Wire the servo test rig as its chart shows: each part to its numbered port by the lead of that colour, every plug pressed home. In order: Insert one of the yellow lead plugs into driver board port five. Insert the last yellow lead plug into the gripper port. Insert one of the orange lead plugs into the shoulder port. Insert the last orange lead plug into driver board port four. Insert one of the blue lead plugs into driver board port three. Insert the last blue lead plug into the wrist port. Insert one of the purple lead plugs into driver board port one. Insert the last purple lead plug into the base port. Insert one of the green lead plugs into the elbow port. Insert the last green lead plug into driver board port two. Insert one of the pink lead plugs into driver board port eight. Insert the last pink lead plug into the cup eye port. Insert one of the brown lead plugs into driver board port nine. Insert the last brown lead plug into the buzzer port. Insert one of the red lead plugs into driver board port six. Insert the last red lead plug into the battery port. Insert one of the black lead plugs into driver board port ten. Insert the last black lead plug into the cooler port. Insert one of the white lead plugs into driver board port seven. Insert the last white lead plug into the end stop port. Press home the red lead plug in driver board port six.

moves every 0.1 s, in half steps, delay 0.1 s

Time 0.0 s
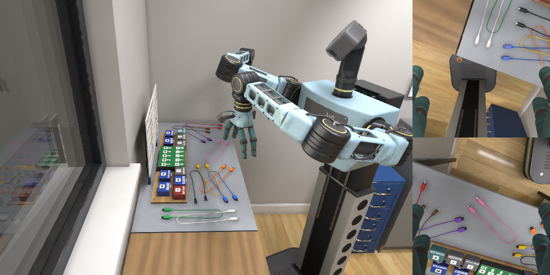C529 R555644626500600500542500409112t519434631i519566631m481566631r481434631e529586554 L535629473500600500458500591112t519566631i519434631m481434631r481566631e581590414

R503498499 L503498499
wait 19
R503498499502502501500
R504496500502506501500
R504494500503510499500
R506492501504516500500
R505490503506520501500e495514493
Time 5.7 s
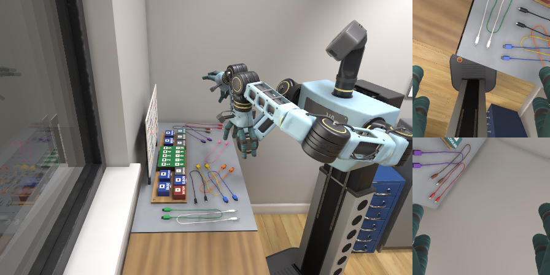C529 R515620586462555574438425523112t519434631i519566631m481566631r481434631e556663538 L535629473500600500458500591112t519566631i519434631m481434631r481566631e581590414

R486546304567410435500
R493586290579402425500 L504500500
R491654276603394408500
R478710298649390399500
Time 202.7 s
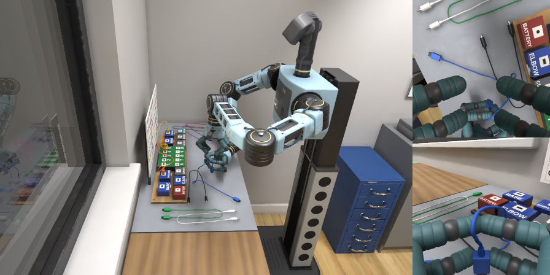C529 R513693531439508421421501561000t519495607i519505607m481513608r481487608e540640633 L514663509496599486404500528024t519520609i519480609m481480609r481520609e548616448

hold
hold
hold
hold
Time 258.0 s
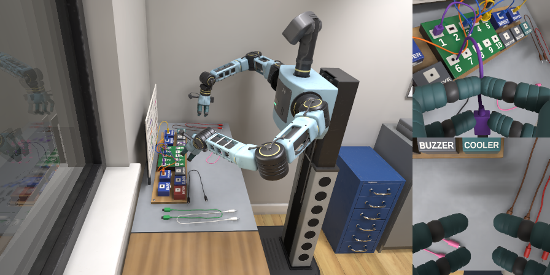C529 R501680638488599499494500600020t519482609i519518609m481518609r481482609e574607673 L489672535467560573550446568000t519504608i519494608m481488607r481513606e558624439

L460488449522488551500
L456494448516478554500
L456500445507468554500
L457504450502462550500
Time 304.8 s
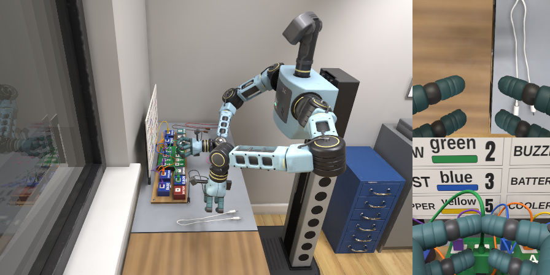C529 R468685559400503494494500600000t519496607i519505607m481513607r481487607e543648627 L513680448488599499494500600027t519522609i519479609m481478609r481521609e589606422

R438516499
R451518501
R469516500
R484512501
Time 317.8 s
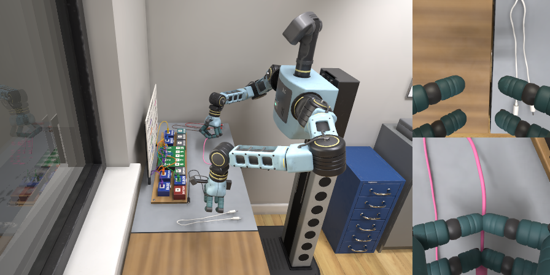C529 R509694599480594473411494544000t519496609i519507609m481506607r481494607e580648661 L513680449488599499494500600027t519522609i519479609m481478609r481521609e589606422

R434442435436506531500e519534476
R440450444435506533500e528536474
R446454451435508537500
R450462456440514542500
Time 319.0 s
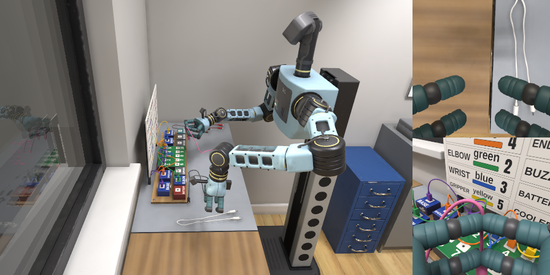C529 R482674575421514440439491579000t519496609i519507609m481506607r481494607e597670635 L513680449488599499494500600027t519522609i519479609m481478609r481521609e588606422

R470506474481562524500
R468520475481566520500
R466536474482566518500
R469550476488550512500
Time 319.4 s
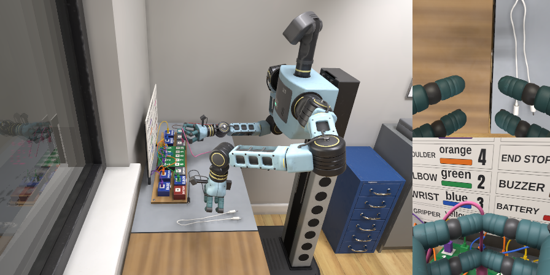C529 R475674572404495472472495596000t519496609i519507609m481506607r481494607e602675608 L513680448488599499494500600027t519522609i519479609m481478609r481521609e588606422

R478558481493528505500
R488548492i500481482
hold
R501510503500500500500m500485486r500515486
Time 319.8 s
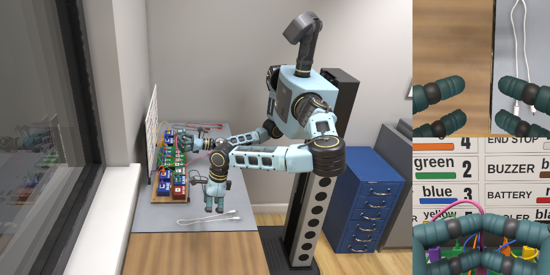C529 R470683568401488494494500600000t519496609i519506609m481506607r481494607e596675598 L513680448488599499494500600027t519522609i519479609m481478609r481521609e588606422

Rt500510492i500484487m500488490r500512490
Rt500507494i500488491m500492494r500508494
Rt500506495i500490492m500494495r500506495
Rt500507495
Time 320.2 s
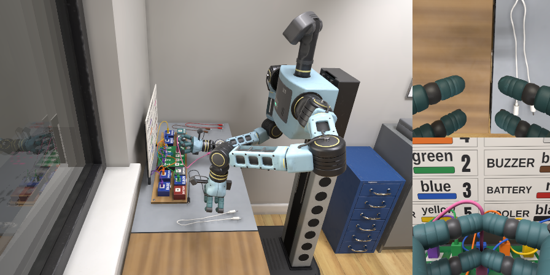C529 R470685569401488494494500600000t519496609i519507609m481506607r481494607e595675599 L513680448488599499494500600027t519522609i519479609m481478609r481521609e588606422

R500502500
R501506498
R501510498502500501500
R501514498
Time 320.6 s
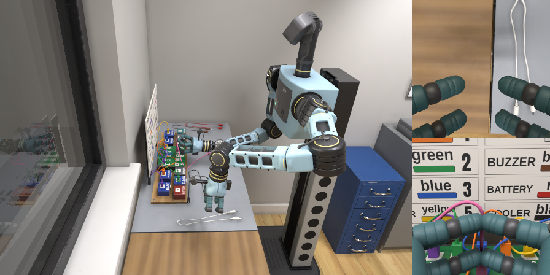C529 R470685568401488494494500600000t519496609i519507609m481506607r481494608e594675599 L513680448488599499494500600027t519522609i519479609m481478609r481521609e588606422

R502514501
R504512502
hold
Rm500493495
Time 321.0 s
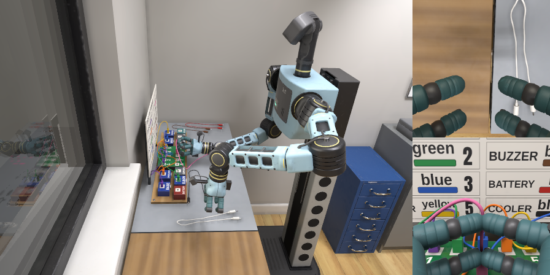C529 R470688568401488494494499600000t519496609i519507609m481506607r481494607e593675600 L513680448488599499494500600027t519522609i519479609m481478609r481521609e588606422

Rt500508493i500488490m500491493r500508493
R501502503t500509492i500486488m500490491r500510491
Rt500510491i500484486m500488489r500512489
Rt500512490i500482484m500486487r500514487
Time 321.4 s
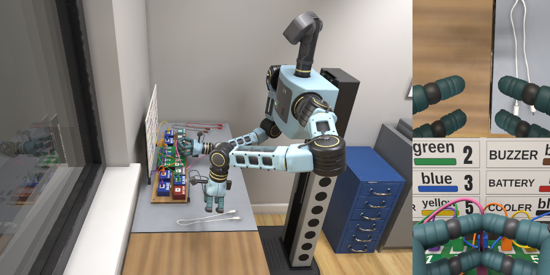C529 R470688568401488494494499600000t519496609i519507609m481506607r481494608e593675600 L513680448488599499494500600027t519522609i519479609m481478609r481521609e588606422

R504504502t500513488i500481481m500484485r500516485
R505508503
R505512503
R505514503
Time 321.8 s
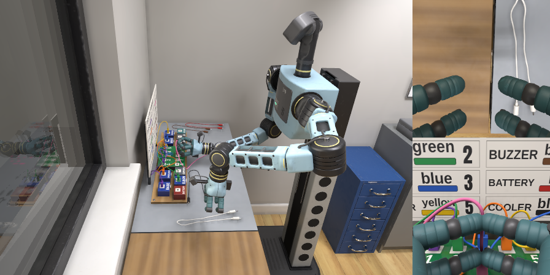C529 R470688568401488494494499600000t519496609i519506609m481506608r481494608e593675600 L513680448488599499494500600027t519522609i519479609m481478609r481521609e588606422

R504514502r500516484
R504518502m500484484
R502520501
R501522503
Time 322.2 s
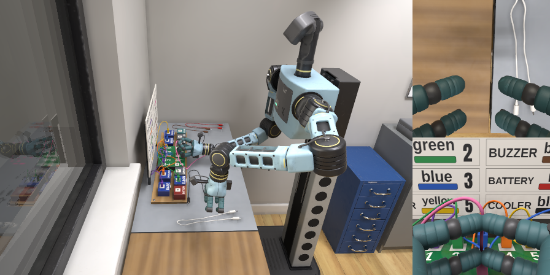C529 R471689568401487494494499600000t519496609i519506609m481506608r481494608e592675601 L513680448488599499494500600027t519522609i519479609m481478609r481521609e588605422

R501526503
R501528503
hold
hold
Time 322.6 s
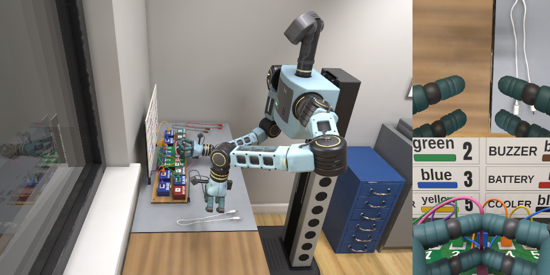C529 R471690568401487494494499600000t519496609i519506609m481507608r481494608e591675601 L513680448488599499494500600027t519522609i519479609m481478609r481521609e588605422

hold
R502526501
R502530501
hold
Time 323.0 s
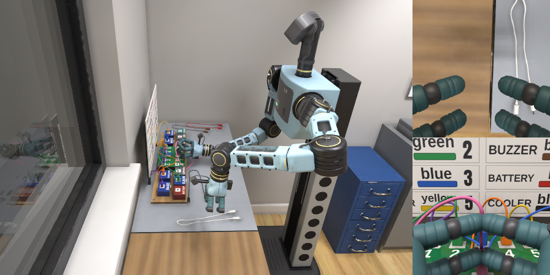C529 R471691568401488494494499600000t519496609i519506609m481507608r481494608e591675601 L513680448488599499494500600027t519522609i519479609m481478609r481521609e588606422

hold
hold
hold
R499518502t500511490i500483484m500486486r500514486
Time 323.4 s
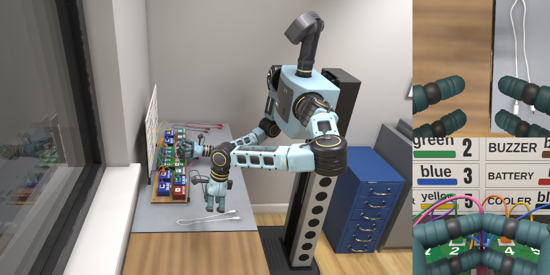C529 R471691568401487494494499600000t519496609i519506609m481507608r481494608e591675602 L514680449488599499494500600027t519522609i519479609m481478609r481521609e588606422

R499514502t500500496i500495493m500496494r500504494
R502508501t500489499i500509499m500509500r500490500
R504506502t500485500i500515500m500514501r500485501
R514502503i500515502m500516502r500483502
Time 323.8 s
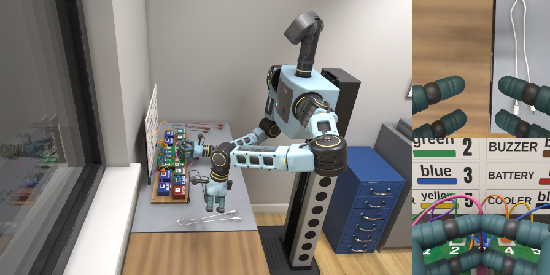C529 R471691568401488494494499600000t519493607i519507607m481508607r481493607e592675601 L513680448488599499494500600027t519522609i519479609m481478609r481521609e588606422

R529498505t500492501i500509501m500514502r500490501
R553490506m500505501r500497501
R575486505i500501500
R589484505m500498500
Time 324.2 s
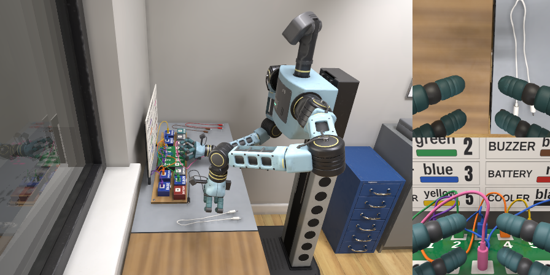C529 R475691568401489494494499600025t519480609i519521609m481523609r481478609e597675602 L512680448488599499494500600027t519522609i519479609m481478609r481521609e588606422

R592482507
R577474506
R557468506
R542464505
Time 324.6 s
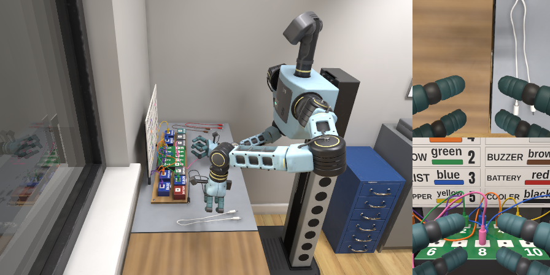C529 R490688569401489494494499600026t519479609i519521609m481522609r481479609e612673604 L513680448488599499494500600027t519522609i519479609m481478609r481521609e588606422

R536464504
R531470504
R523478502
R514486503
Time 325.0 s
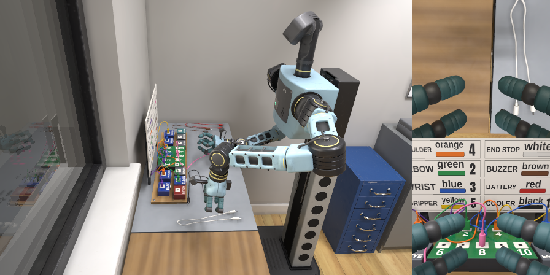C529 R497682570401489494494499600026t519479609i519521609m481521609r481479609e620671604 L513680448488599499494500600027t519522609i519479609m481478609r481521609e588606422

hold
hold
hold
hold
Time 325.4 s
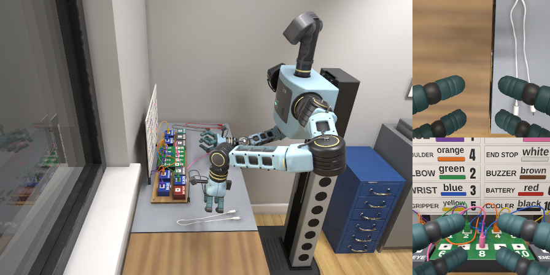C529 R499680570401488494494499600026t519479609i519521609m481521609r481479609e621670604 L513680448488599499494500600027t519522609i519479609m481478609r481521609e588606422

R500498496499498502500
R496494480501490503500
R489490459505478504500
R482486436508464506500
R482488418514452509500
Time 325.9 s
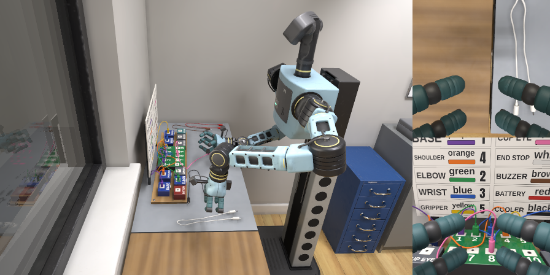C529 R497679564402486486486497599026t519479609i519521609m481521609r481479609e619671606 L513680448488599499494500600027t519522609i519479609m481478609r481521609e588606422

R484498405521442508500
R487512407531434504500
R488534423542432500500
R485554448552434494500
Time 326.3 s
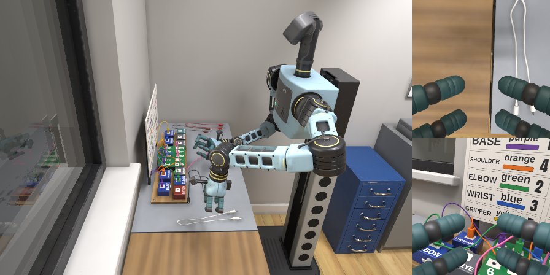C529 R494679547414487451454483587026t519479609i519521609m481521609r481479609e605674618 L513680448488599499494500600027t519522609i519479609m481478609r481521609e588606422

R478564476556440485500
R476562495555448473500
R481546498548454461500e358424578
R497528488541462449500e361416557
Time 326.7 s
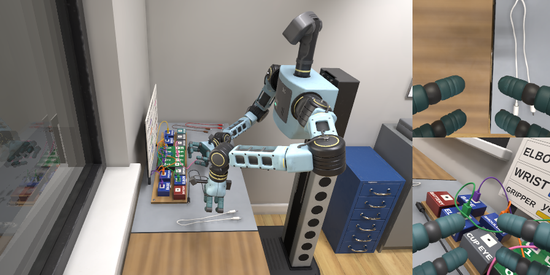C529 R491690540436514425425466557026t519479609i519521609m481521609r481479609e581669635 L513680449488599499494500600027t519522609i519479609m481478609r481521609e588606422

R516514481539468439500e367408540
R535510488542476432500e379402526
R546510511547486430500e391394518
R548514543555496433500e405388516
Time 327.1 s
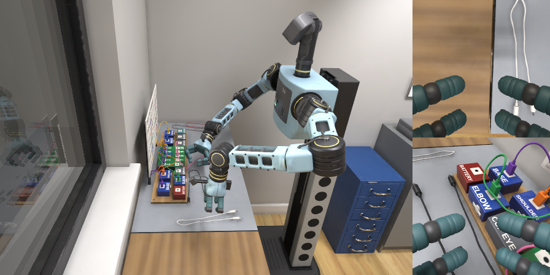C529 R495694537462551423408486536026t519479609i519521609m481521609r481479609e559654643 L513680448488599499494500600027t519522609i519479609m481478609r481521609e589606422

R545514577561506438500e421386515
R536510604565516445500e438388514
R531502620566524452500e451394510
R525494628564528460500e464400509
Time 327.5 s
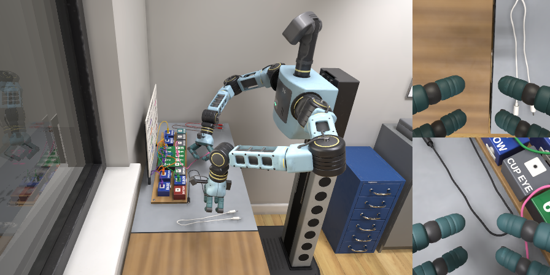C529 R502698551483584449409506541026t519479609i519521609m481521609r481479609e545635646 L513680449488599499494500600027t519522609i519479609m481478609r481521609e589606422

R522486629560530467500e473410505
R519478621555530473500e482420505
R517474606548530479500e489436504
R514476587539526483500e494448504
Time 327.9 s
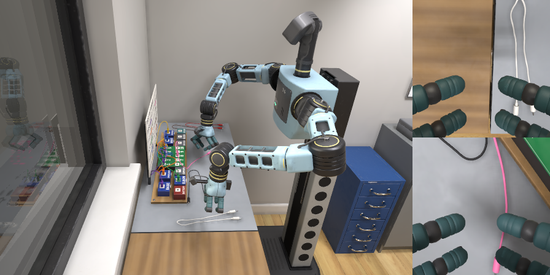C529 R506696574494598483419505559026t519479609i519521609m481521609r481479609e541619649 L513680449488599499494500600027t519522609i519479609m481478609r481521609e589606422

R511480565528520487500e496462503
R509486542520512492500e494476495
hold
R503496508
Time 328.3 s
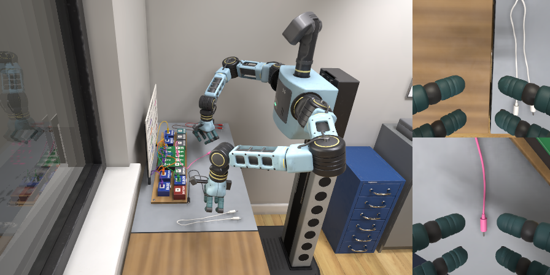C529 R507693585499600499427501568026t519479609i519521609m481521609r481479609e540612650 L513680449488599499494500600027t519522609i519479609m481478609r481521609e589606422

hold
hold
hold
R502526501t500501499i500498499m500498499r500502498
R502554501500498500500t500505497i500493496m500492496r500508495
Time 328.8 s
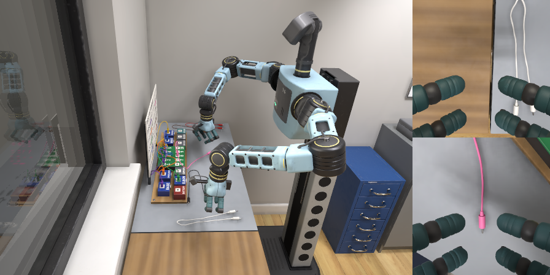C529 R507692585500600500427500568026t519479609i519521609m481521609r481479609e540611650 L513680449488599499494500600027t519522609i519479609m481478609r481521609e589606422

R504572502t500502499i500497498m500497498r500504498
R501570503t500505498i500492496m500492496r500508496
R502546501t500500501i500499501m500499501r500501501
R504522502t500504499i500494498m500494498r500505498
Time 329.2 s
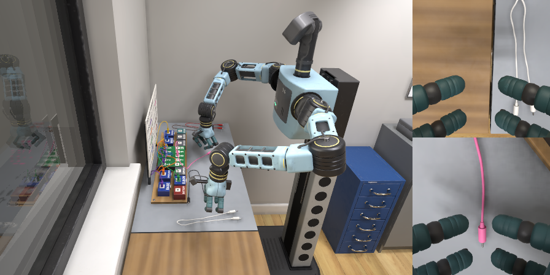C529 R507703585501600500426500568017t519483607i519516606m481516606r481485606e539616647 L513680449488599499494500600027t519522609i519479609m481478609r481521609e589606422

Rt500498502i500504503m500504503r500496503
Rt500498502i500504503
Rr500495503
R499502502
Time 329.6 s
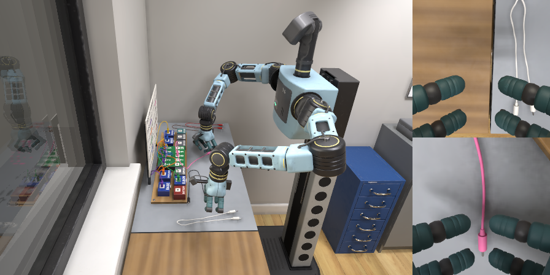C529 R508706585500600500426500568017t519483608i519516607m481516608r481485607e539617647 L513680449488599499494500600027t519522609i519479609m481478609r481521609e589606422

R499522502500498500500
R499542502
R499548502
R500540500
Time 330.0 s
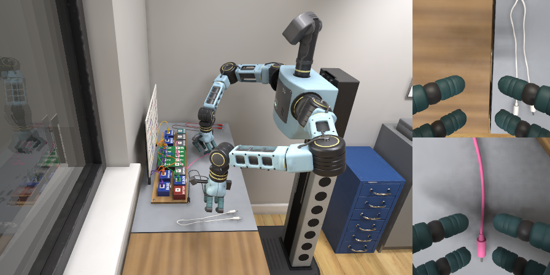C529 R507710585500600500426500567020t519482609i519518609m481518609r481482609e538619645 L513680449488599499494500600027t519522609i519479609m481478609r481521609e589606422

R502530501499500502500
R502520501
R504512502
hold
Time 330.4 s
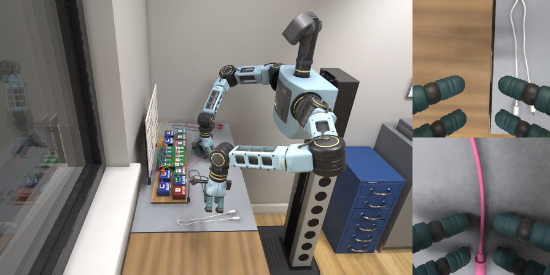C529 R507716585500600500426500567019t519482609i519518609m481518609r481482609e538622644 L513680449488599499494500600027t519522609i519479609m481478609r481521609e589606422

R503506504
Rm500500501r500499501
hold
Rt500504501i500496501m500496501r500504501
hold
Rt500504501i500496501m500496501r500504501
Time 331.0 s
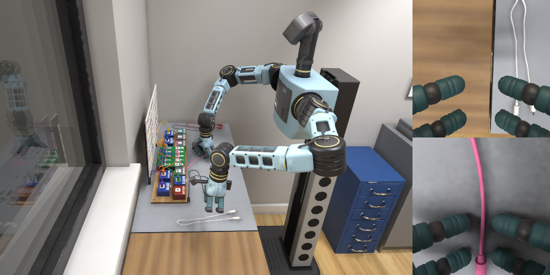C529 R507716585500600500426500567016t519484609i519516609m481516609r481484608e538622644 L513680448488599499494500600027t519522609i519479609m481478609r481521609e589606422

Rt500505500i500495500m500496500r500504500
Rt500505500i500495500m500496500r500504500
Rt500505501m500496501r500504501
Rt500504501i500496501m500496501r500504501
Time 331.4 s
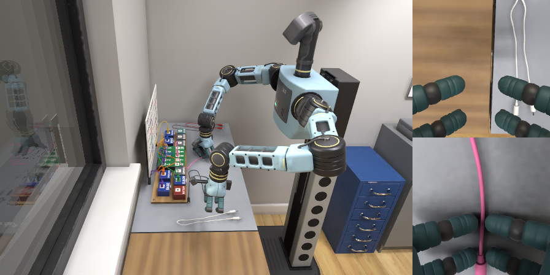C529 R507716585500600500426500567004t519491608i519510608m481511608r481489608e538622644 L513680448488599499494500600027t519522609i519479609m481478609r481521609e589606422

Rt500504501i500496501m500496501r500504501
Rt500504501i500496501m500501501r500499501
Rt500505500i500495500
Rt500505500i500495500
Rt500503498i500496497m500495498r500505498
